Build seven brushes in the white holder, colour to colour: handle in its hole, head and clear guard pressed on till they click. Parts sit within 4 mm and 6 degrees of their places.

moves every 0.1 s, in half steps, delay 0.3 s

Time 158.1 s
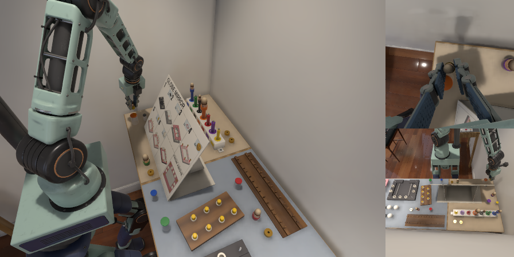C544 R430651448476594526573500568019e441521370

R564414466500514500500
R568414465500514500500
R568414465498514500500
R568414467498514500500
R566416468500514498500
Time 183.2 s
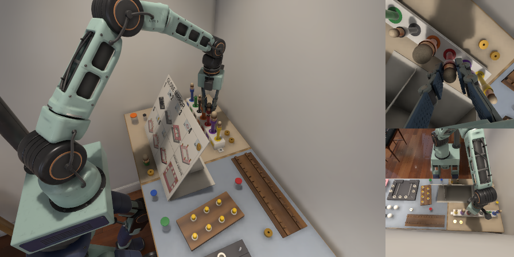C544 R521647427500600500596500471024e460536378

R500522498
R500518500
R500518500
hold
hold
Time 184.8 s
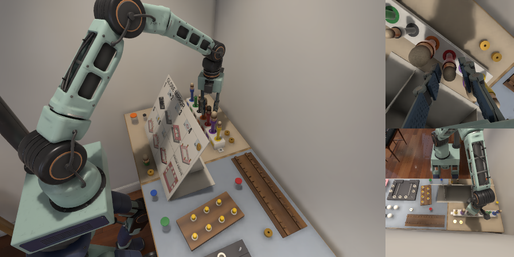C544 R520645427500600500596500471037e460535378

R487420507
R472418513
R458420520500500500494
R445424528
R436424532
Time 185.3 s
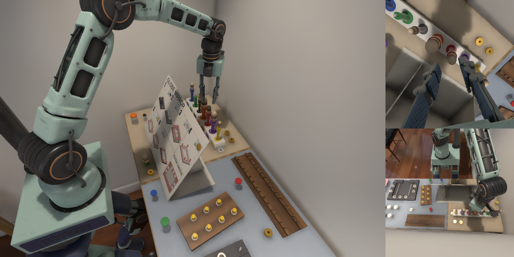C544 R517626428500600500596500471037e454528373

R432424533
R431428531499500502500e462482497
R427438530499502502500e460484497
R420452527
R411470522500506500500
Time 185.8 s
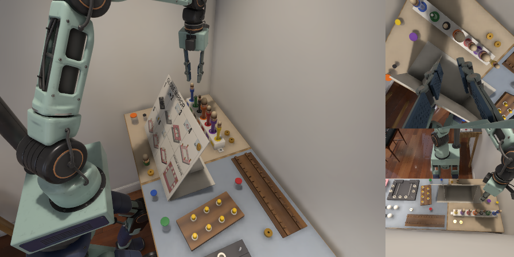C544 R498603437500600500596500471031e444521369

R403488515500510500500
R398502510500512502500
R400512510500512502500
R410528511500510502500
R424546510500506500500
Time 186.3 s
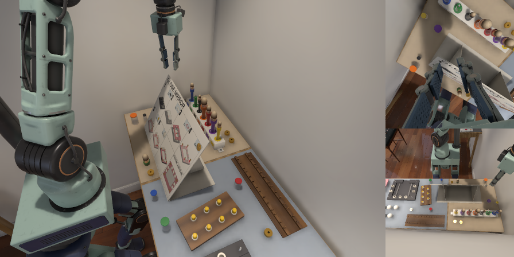C544 R475598441500600500593500464031e432516364

R443570510500504500500
R457586508
R463598509
R465598508
R467600508e491522539
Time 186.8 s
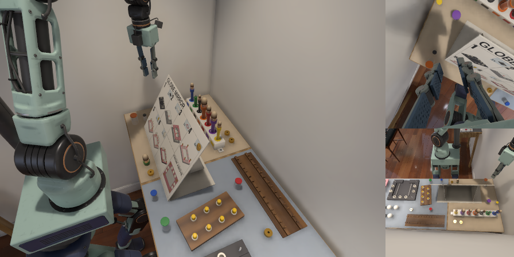C544 R455613443501600500591499459031e426515365

R467600508e490526544
R465598508e492528543
R467596508
R473592507
R479582505
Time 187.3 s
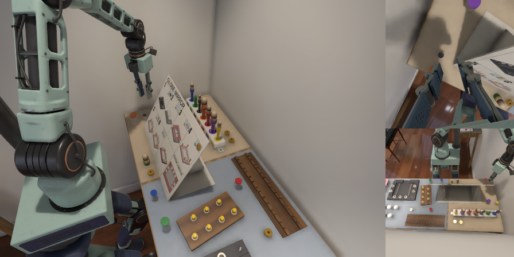C544 R446641445500600500591500459031e424522376

R486558503
R494536501
R498516500
hold
hold
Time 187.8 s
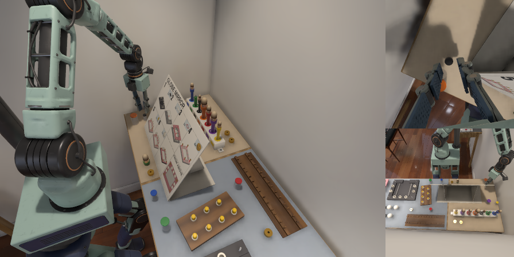C544 R441660447500600500591500459031e423529385

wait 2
R500512502
R500528502
R500542500499500502500
R500546500
R500534502
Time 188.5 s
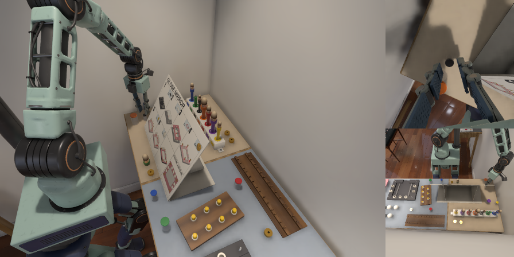C544 R441662447500600500591500459031e424531387

R498518500
R500506500
hold
hold
R500500498500500500477
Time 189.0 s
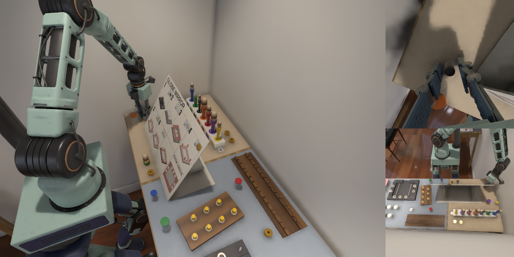C544 R441671447499600500591501459031e425535391

hold
hold
hold
hold
hold
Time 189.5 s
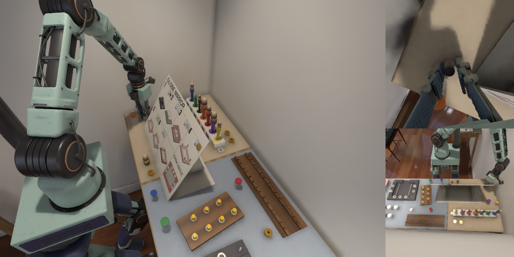C544 R441671447499600500591501459018e425535391

hold
hold
R500488502
R500474502
R504450501
R510430500
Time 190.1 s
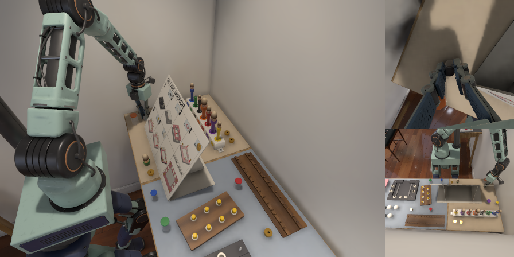C544 R441670447499600500591501459017e425535390

R516412500
R521402501500498498500
R525396502e494466458
R525398502498498500500e497470462
R525396502498498500500e502474465
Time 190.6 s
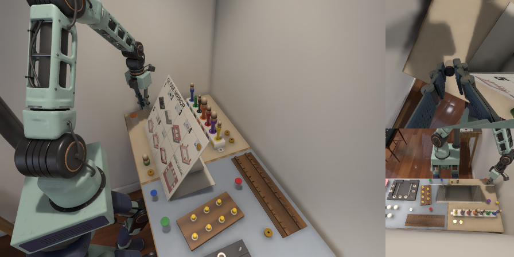C544 R444650447500600500591500459017e425525380

R527396502
R525398502500498500500
R530402503
R539410509500498500500
R551424516
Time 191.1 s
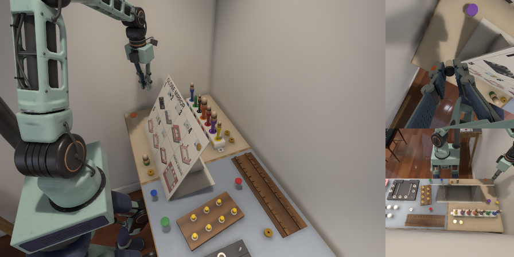C544 R451621448500600500592500461017e425518370

R568440527
R580458534
R588478532
R588496524500498498500
R585522512
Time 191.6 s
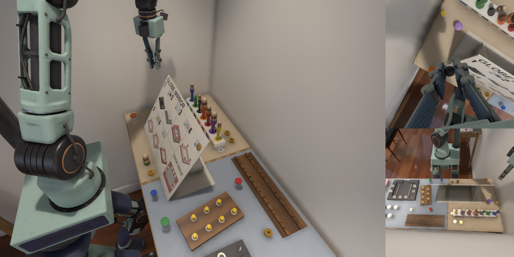C544 R467601453500600500592500462017e432521373

R582548499
R578564490
R576572484
R574576482502498500500e534528514
R571576481
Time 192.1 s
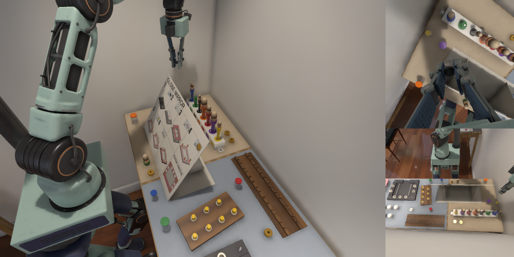C544 R490608456500600500593500463017e444530381

R564570485
R554562487
R537548491500498498500
R517530496
R506514499
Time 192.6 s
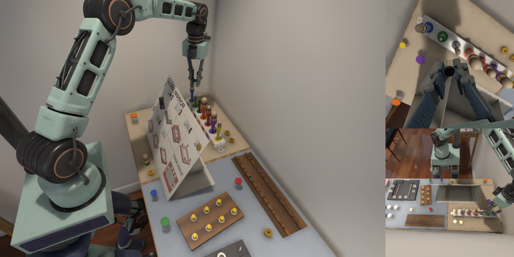C544 R509630451500600500593500464017e454539385

R502504500
hold
hold
R500506500
R500512500
R500524500
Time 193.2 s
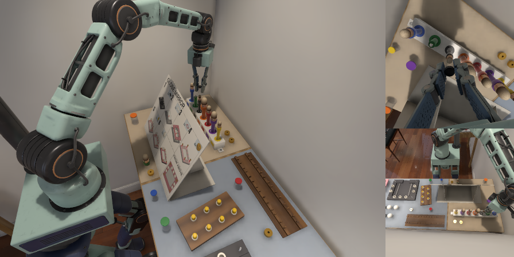C544 R511632451500600500593500464017e455541386

R500532500
R500534500
R500530500
R500526500
R500522500
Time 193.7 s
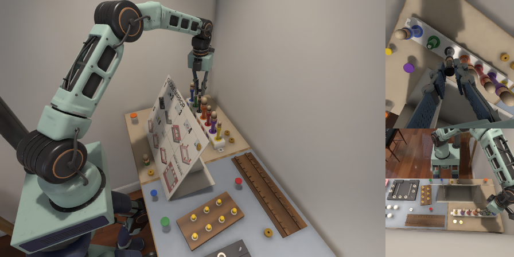C544 R511639451500600500593500464017e456543387

R500520500
R500522500
R500526498
R500528498
hold
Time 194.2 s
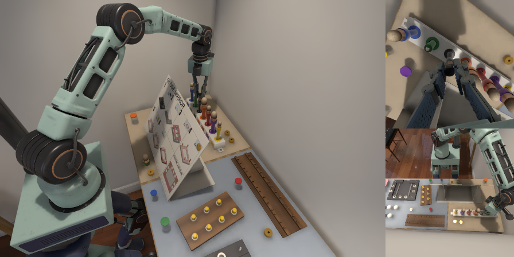C544 R511643451501600501593499464017e457544388

hold
R498514499
R498504499498502500512
R500500498
R500500498498500500500
hold
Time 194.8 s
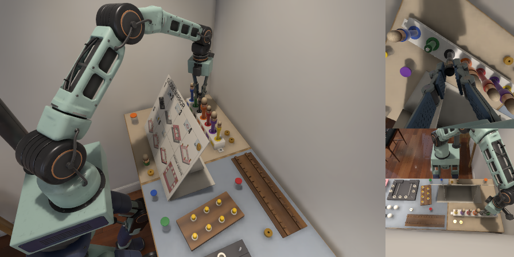C544 R511643451501600501593500464017e456543387

R500498500
R500488500
R500474500
R498452500
R497434503
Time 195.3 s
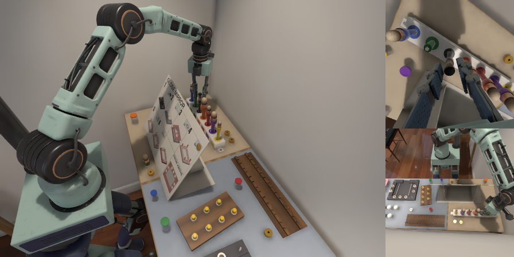C544 R511642451501600500593499464029e456543387

R485424506500496500500
R472422511500492502500
R451424518500488502500
R436428524500486500500
R427430528500484500500
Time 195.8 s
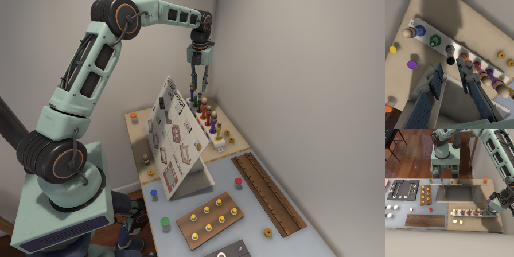C544 R509626452501600500594499466029e454538384

R423432529498482500500
R425444520498478500500
R427456513500476500500e461478493
R428470501500472502500
R432484490500468502500
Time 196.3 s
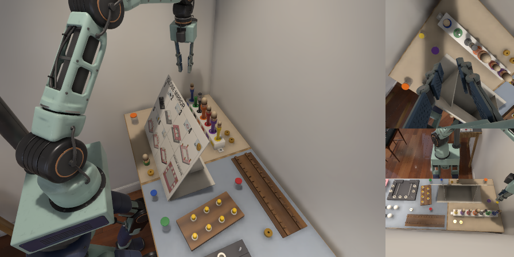C544 R490607458501600500598500481029e444531382

R434498483500466500500
R433510479498468500500
R431530480498474500500
R431548480500484500500
R428562476500490500500
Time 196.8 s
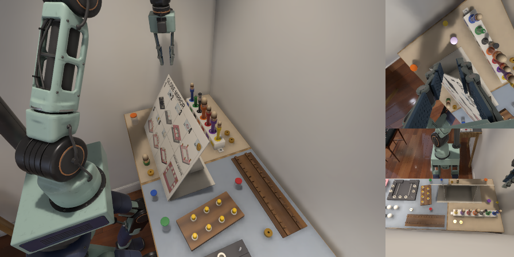C544 R470601456500600501600500510029e435522374

R428570474500494500518
R426576477499496502500
R426576477499496502500
R426576475500496500500
R428576474500496500500
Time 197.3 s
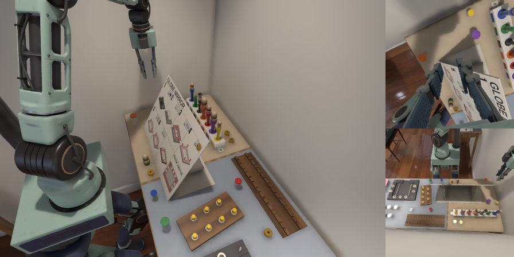C544 R451617449501600500597499522036e428518369

R437580478
R449584484500498500500e481514525
R467582490e485520532
R482580494500498502500e495524538
R493560498e501520531
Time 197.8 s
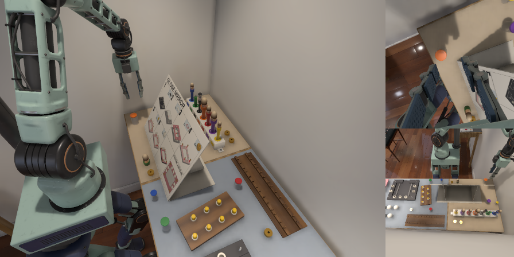C544 R431642442501600500597499526047e423519372

R498538499
R500518498
hold
hold
hold
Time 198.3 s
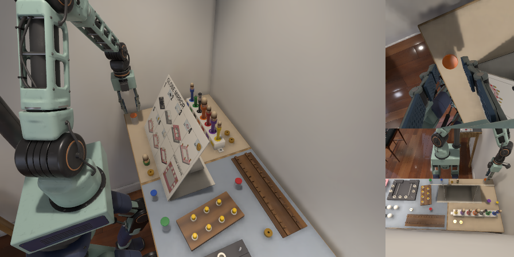C544 R428656441500600500596500526047e422524379

R500508500
R500518500
R500530500
R502540500
R502540500500500498500
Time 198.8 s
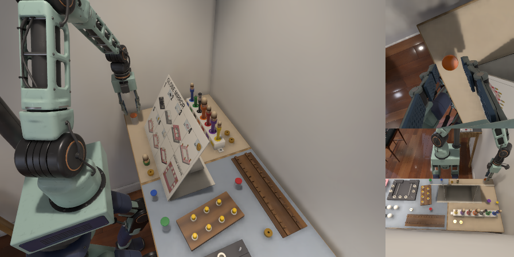C544 R428658441500600500596500526047e422525380

R500532502
R498520500
R500510500
hold
hold
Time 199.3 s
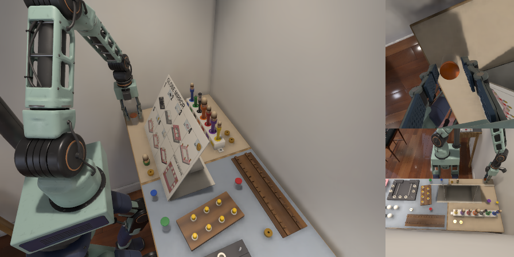C544 R429667441501600500596500526047e422529385

R500500500500500500474
hold
hold
hold
hold
hold
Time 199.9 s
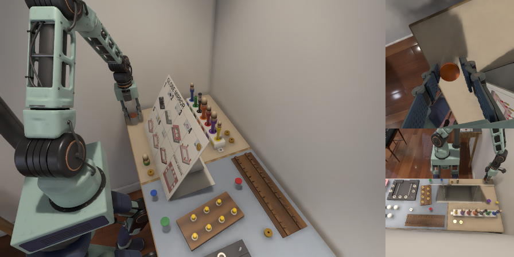C544 R429667441501600500596500527033e422530385

hold
hold
R502488500
R506474499
R514454499
R524436498
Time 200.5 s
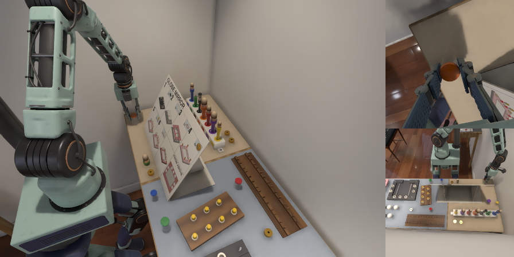C544 R429667441501600500596500527032e422529385

R536420497
R545412497
R547408497
R547408497
R547408497
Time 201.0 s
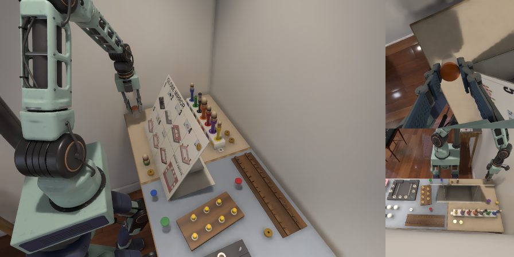C544 R435650441500600500596500527032e425521374

R549408497
R549408497
R547410497
R547408497
R549410497
